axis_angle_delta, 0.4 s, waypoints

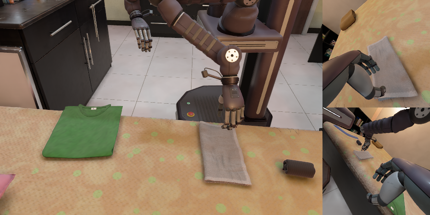R 478 91 220, -10 28 -95, -32 90 30, 45, tips 15 12 140, 21 72 141, 4 72 140, -12 73 136, -27 75 121. L 172 502 89, 3 -13 -99, 12 -98 14, 48, tips 15 -11 139, 21 -73 140, 4 -74 140, -12 -74 136, -28 -76 120. Camera 434 1229 690, -2 -80 -59, -100 3 0

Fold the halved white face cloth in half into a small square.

right position: 0.2 -0.3 0.0; rotation: -0.43 -0.01 -0.90 0.4; gripper: 4.6; thumb: 0.0 0.0 0.0; index: 0.0 0.1 0.0; middle: 0.0 0.0 0.0; little: 0.0 0.0 0.0
left position: -0.2 -3.7 -1.5; rotation: 0.28 0.09 -0.96 10.6; gripper: 4.8; thumb: 0.0 0.0 0.0; index: 0.0 0.0 0.0; middle: 0.0 0.1 0.0; ring: 0.0 0.1 0.0; little: 0.0 0.1 0.0
